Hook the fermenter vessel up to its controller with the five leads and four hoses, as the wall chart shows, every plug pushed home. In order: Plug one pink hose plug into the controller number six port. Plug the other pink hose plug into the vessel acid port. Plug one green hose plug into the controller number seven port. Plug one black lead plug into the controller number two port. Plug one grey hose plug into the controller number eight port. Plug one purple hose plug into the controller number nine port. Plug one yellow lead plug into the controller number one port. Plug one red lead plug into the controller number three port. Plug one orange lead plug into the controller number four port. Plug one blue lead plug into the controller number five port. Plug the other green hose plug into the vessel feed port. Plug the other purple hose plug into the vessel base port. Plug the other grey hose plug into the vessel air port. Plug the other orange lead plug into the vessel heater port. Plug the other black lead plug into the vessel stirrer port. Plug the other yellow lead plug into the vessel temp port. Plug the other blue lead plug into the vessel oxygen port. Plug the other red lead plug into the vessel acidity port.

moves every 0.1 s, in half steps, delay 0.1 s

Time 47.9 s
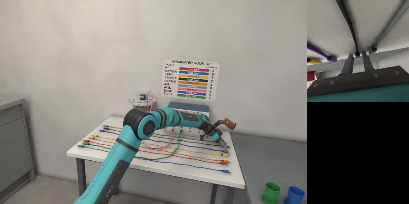C517 R627661536574567490513500599026

hold
R498496499500500500473
hold
hold
hold
R496486498
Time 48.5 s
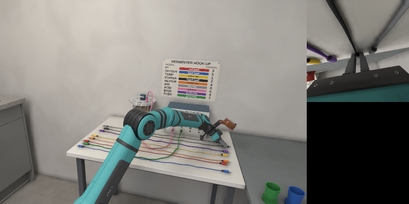C517 R627661536574567490513500599012

R497470496
R494440495499496502500
R489410495497488505500
R481398493494478508500
R473404496493466510500
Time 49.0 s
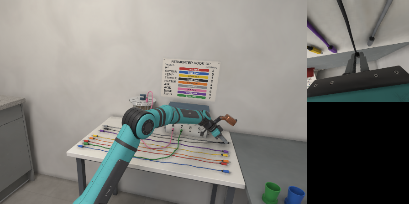C517 R626652536573568492510501600012

R467424500492458512500
R463446504493454510500
R459464507494452508500
R455474510495452506500
R451478510497450507500
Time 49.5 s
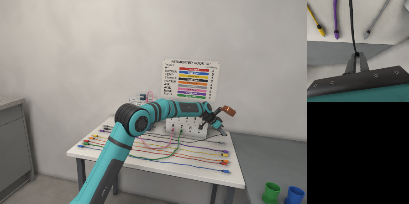C517 R619640536568573509480506598012

R446482512497450505500
R440484514498450504500
R435486516499450502500
R427488519500450500500
R419488521501450498500
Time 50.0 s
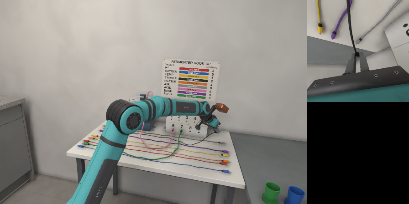C517 R608637539559575529448508585012

R407488523501450498500
R398490525504450497500
R386490526505450498500
R375492529506450496500
R364490531508452497500
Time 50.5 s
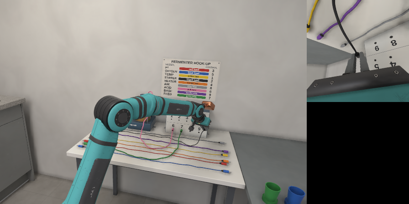C517 R589636544547574549422508562012

R356490533508452497500
R353492534510454498500
R351492542510456498500
R367494556510462498500
R392494575507470499500
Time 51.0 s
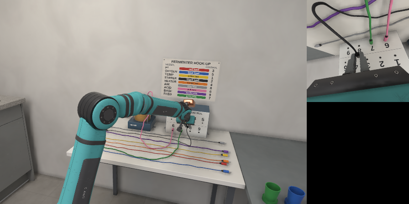C517 R561635552530569566407508535012

R425496579506478501500
R457496572
R480496551
R493496528
R497496512
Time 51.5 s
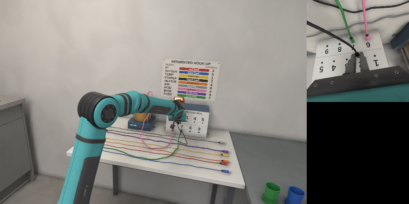C517 R549634566522567571403507524012

hold
hold
hold
R499498506
R502498514500502500500
R503498521
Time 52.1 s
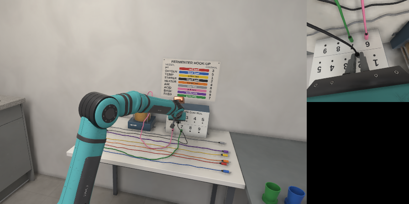C517 R549634567522567571403507524012

R503496521
R503496521
R504498520
R503498521
R502498523501498498500
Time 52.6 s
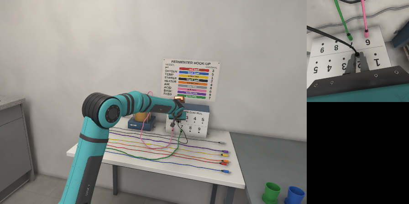C517 R550634571522567571403506525012

R503498526
R504498529
R505498527505500498500
R502498519
hold
hold
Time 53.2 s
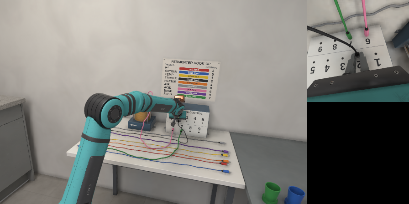C517 R551634573522568570403507524012

hold
R499498506
R497496496504500497500
R495496496503500499500
R495496496
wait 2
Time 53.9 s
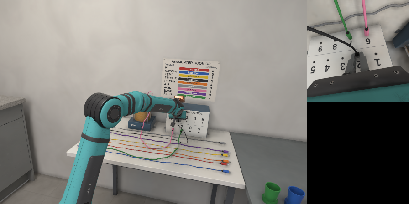C517 R551634573522567570403507524012

R496496498500500500522
hold
hold
hold
R497494496
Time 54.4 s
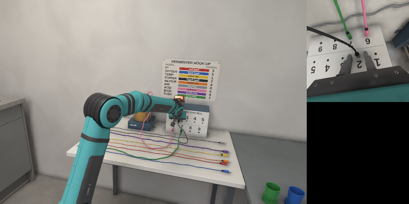C517 R550634573522567570403507524034

R495480491
R497462483500502500500
R512444470500512500500
R531434457500524500500
R556446451500536500500
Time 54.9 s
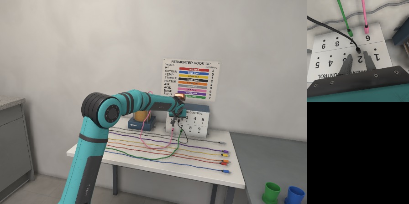C517 R551629570524567570404507527034

R577468450500544500500
R592492451501548498500
R601508450501550498500
R607518447501550498500
R614526446502550496500
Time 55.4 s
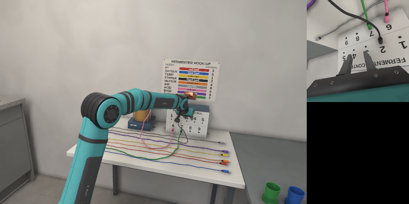C517 R568625560544567559417506555034

R619532446502550496500
R621534446503550495500
R621534451504550495500
R620534453505550494500
R617532463507548494500
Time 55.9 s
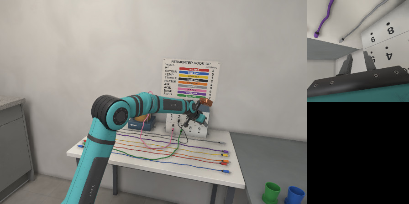C517 R592632549563566542440506580034

R615532473508548493500
R612534482509548491500
R607540493510548487500
R591554503509542486500
R574566513509532486500
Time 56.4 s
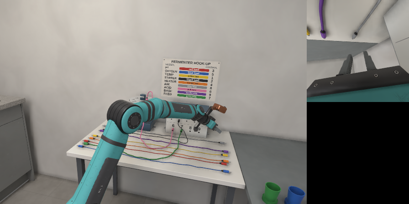C517 R615639545577560523470502595034

R548564516507520490500
R526554515505512494500
R509532509
hold
hold
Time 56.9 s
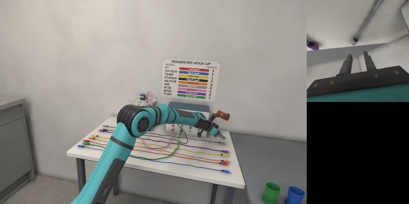C517 R624651548582555515482500598034

hold
hold
R498510499
R498524499
R498538499
R498544499
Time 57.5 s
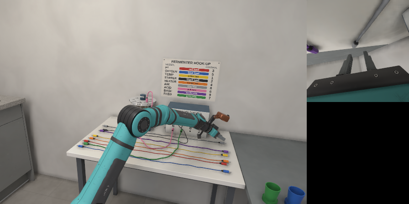C517 R624654548582555515482500598034

R498540499
R498530499
R498518499
R496506498
R496500498
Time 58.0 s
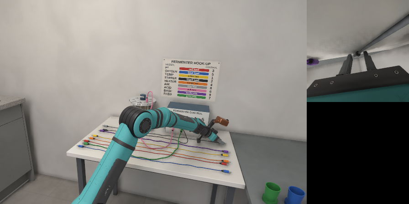C517 R624661548582555515482500598034

hold
hold
R498496499500500500466
hold
hold
hold
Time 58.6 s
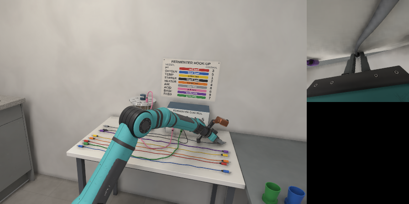C517 R624661548582555515482500598014

R499494497
R498480495
R496460489
R495428482499500502500
R492402474497498505500
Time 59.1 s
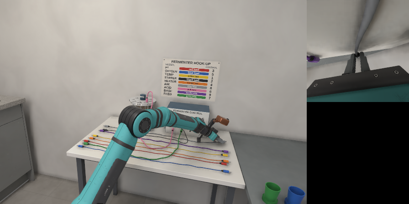C517 R624658547582555515482500598014

R488386464498492513500
R484382455500486520500
R477400449501478525500
R471420453505470527500
R463442465510464527500
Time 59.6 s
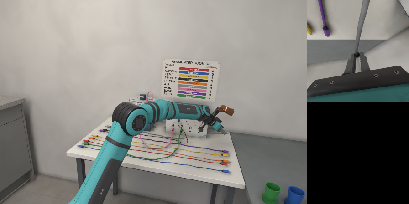C517 R621638539574565521474498597014

R461456475512460526500
R457464488515460525500
R454472498516460523500
R449476509519458520500
R447480515520458518500
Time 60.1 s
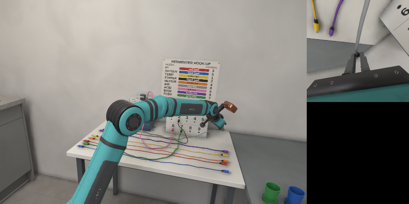C517 R613630535553573543451484586014

R440488520521458517500
R435494525522458515500
R428502526524458516500
R424510526524458514500
R416520527527460513500
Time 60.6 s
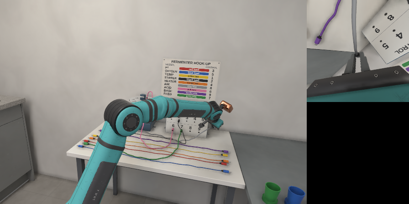C517 R601629540529569566432467565014

R409532528527460513500
R402546529529462514500
R399562532529462514500
R397574540529466514500
R402582549527470513500
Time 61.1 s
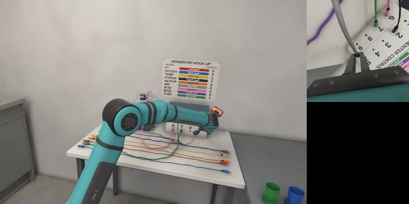C517 R583637546504556583422451537014

R419580563522476510500
R442570572515482510500
R467548566
R484530552505494504500
R492512531
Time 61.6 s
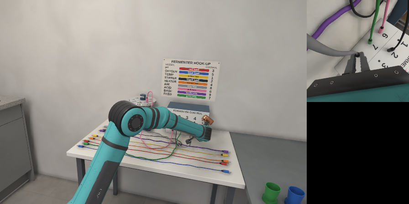C517 R570652559489546588421442520014

R497504516
hold
hold
hold
hold
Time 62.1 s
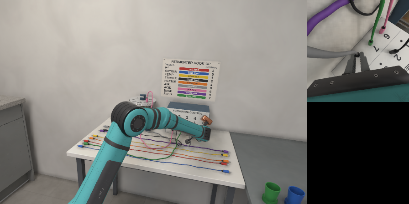C517 R570653562488545589421441519014

hold
R500496504
R501496512500502500500
R503496517
R502496519
R503496521
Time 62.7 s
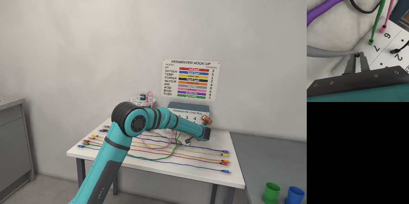C517 R571653563488545589421441519014

R503496521
R502496523503500499500
R502496523
R503496526
R503496530
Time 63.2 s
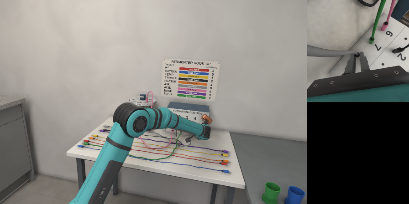C517 R571653566488545588421441519014

R504498529
hold
hold
hold
R500496509
R497496496
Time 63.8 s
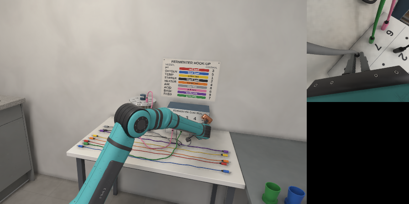C517 R572653568487546588421441519014

R495496496
R495496496
hold
hold
R496496498500500500513
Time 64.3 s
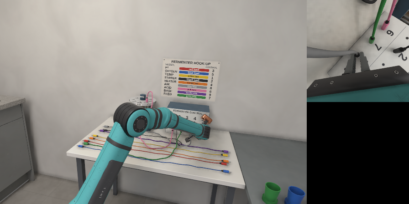C517 R572653568489545589421441519014

hold
hold
hold
R499494497
R505484489
R517468477497502501500
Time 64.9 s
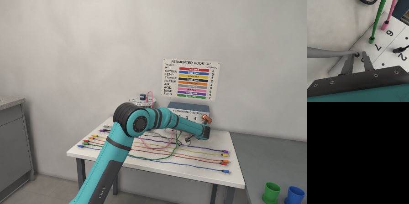C517 R572653567489545589421441519027

R537452460488508501500
R552442447479516503500
R561448442471526504500
R561456445467532504500
R557468450466536502500
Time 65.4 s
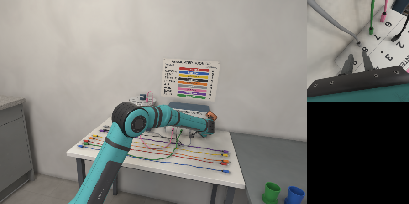C517 R579645560494552585424442530027

R555474453466538502500
R555480455467540500500
R555482455468542498500
R553486454470544497500
R551486453471544495500
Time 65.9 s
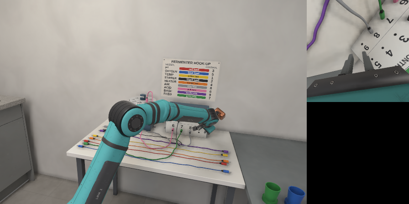C517 R591641550513571570437451561027

R550488451471544495500
R550488451472544493500
R549490452473544492500
R545492451475544492500
R543492452476544491500
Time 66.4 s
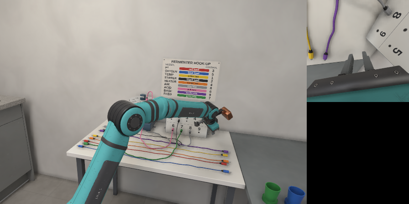C517 R602639541533582548459467585027

R541494451476546491500
R539496454475546488500
R537498455476546486500
R534500456478544485500
R532504455479544483500
